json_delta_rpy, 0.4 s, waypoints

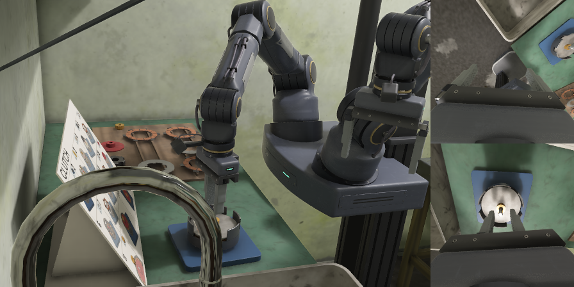R 426 229 105, 0 0 -100, 20 -98 0, 34. L 178 422 280, 0 0 -100, 71 -70 0, 110. Base. Camera 708 1115 611, -28 -89 -37, -96 28 6

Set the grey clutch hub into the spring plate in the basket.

{"right": {"position": {"x": 26.6, "y": -70.0, "z": 36.3}, "rotation": {"roll": 0.1, "pitch": 0.0, "yaw": 0.0}, "grip": 0.67}, "left": {"position": {"x": 0.0, "y": -0.6, "z": 0.2}, "rotation": {"roll": 0.1, "pitch": 0.0, "yaw": 0.0}}}
